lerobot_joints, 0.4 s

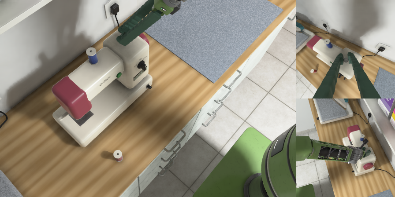R joints -1 36 97 54 26 98, 806 133 328, 47 37 -80, 62 -79 0, 19. Torso joints 179. Camera 347 529 1055, 29 -34 -90, -73 -68 1
{"j1.pos": -1.4, "j2.pos": 36.1, "j3.pos": 97.0, "j4.pos": 54.4, "j5.pos": 26.2, "j6.pos": 97.9, "grip.pos": 13, "t1.pos": 179.0}

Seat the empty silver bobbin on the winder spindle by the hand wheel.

{"j1.pos": -1.1, "j2.pos": 36.8, "j3.pos": 95.9, "j4.pos": 54.3, "j5.pos": 26.2, "j6.pos": 97.9, "grip.pos": 1, "t1.pos": 179.0}
